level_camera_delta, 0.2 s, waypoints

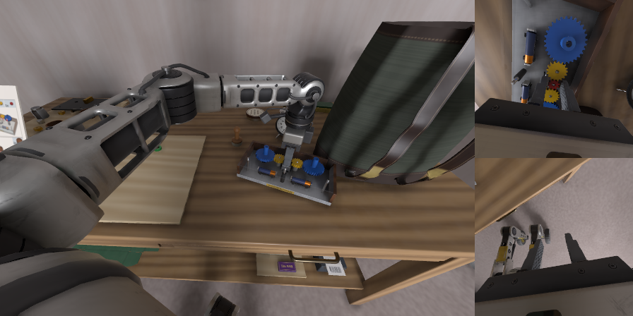R 390 226 41, 0 100 0, 95 0 -31, 44. L 157 342 392, 1 100 0, 39 0 92, 27. Base. Head 27 41. Camera 1172, 0 66 76, 100 0 0

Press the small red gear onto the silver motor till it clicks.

R500500500500500500501 L500500500500500500505 B500500500 E499500
